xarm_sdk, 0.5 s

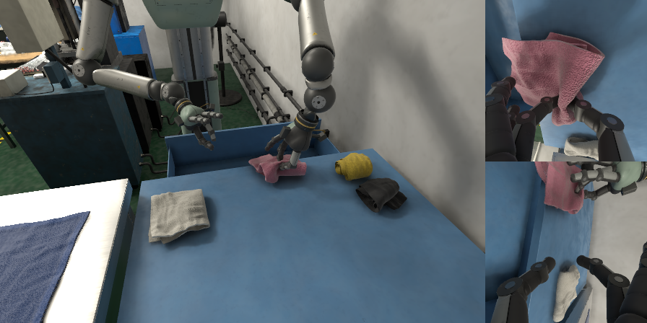R 513 24 930, 79 45 -42, 37 20 91, 30, tips 0 -25 145, 23 102 129, 0 23 146, -23 103 129. L 635 227 895, -10 -31 -94, 99 1 -11, 0, tips 0 9 143, 23 -78 145, 0 -8 146, -23 -78 145. Base. Camera 1197 2 1378, -77 14 -62, 20 98 -2
right.set_servo_cartesian([513.3, 24.0, 930.1, 114.9, -0.6, 119.3])
right.set_gripper_position(202)
right.move_thumb(0.0, -24.8, 144.8)
right.move_index(23.0, 102.3, 129.4)
right.move_middle(0.0, 23.0, 146.3)
right.move_ring(-23.0, 102.9, 128.9)
left.set_servo_cartesian([635.4, 226.9, 894.6, -173.6, 18.1, 92.7])
left.set_gripper_position(1)
left.move_thumb(0.0, 9.4, 142.9)
left.move_index(23.0, -77.9, 144.8)
left.move_middle(0.0, -8.4, 146.3)
left.move_ring(-23.0, -77.6, 145.3)
base.move(0.0, 0.0, 0.0)

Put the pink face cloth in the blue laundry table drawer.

right.set_servo_cartesian([493.6, 72.8, 904.2, 109.2, -0.5, 122.9])
right.move_thumb(0.0, -24.9, 144.7)
right.move_index(23.0, 103.1, 128.8)
right.move_middle(0.0, 23.1, 146.2)
right.move_ring(-23.0, 103.0, 129.2)
left.set_servo_cartesian([635.7, 227.1, 894.5, -173.6, 18.1, 92.7])
left.set_gripper_position(0)
left.move_thumb(0.0, -11.0, 132.1)
left.move_index(23.0, -78.2, 145.0)
left.move_middle(0.0, 25.2, 123.9)
left.move_ring(-23.0, -77.7, 144.5)
